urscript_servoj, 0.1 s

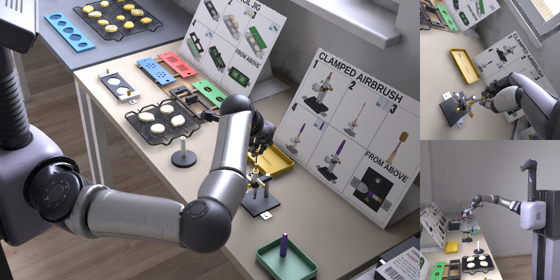R joints 124 70 68 112 -97 -63 37, 514 -219 175, 3 3 -100, 99 13 3, 3, tips 13 31 105, 20 46 106, 5 47 105, -8 36 48. Torso joints 664. Base. Camera -240 -892 972, 53 59 -61, 74 -68 -1
servoj([2.1613, 1.2252, 1.1894, 1.9527, -1.6986, -1.0938, 0.6532])
rq_move(246)
set_thumb([0.013, 0.031, 0.105])
set_index([0.020, 0.046, 0.106])
set_middle([0.005, 0.047, 0.105])
set_ring([-0.008, 0.036, 0.048])
set_torso([0.664])
set_base([0.000, 0.000, 0.0000])

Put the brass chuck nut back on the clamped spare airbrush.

servoj([2.1518, 1.2275, 1.1800, 1.9587, -1.7122, -1.0792, 0.6608])
rq_move(255)
set_thumb([0.013, 0.037, 0.103])
set_index([0.019, 0.043, 0.105])
set_middle([0.005, 0.043, 0.103])
set_base([0.000, 0.000, 0.0003])
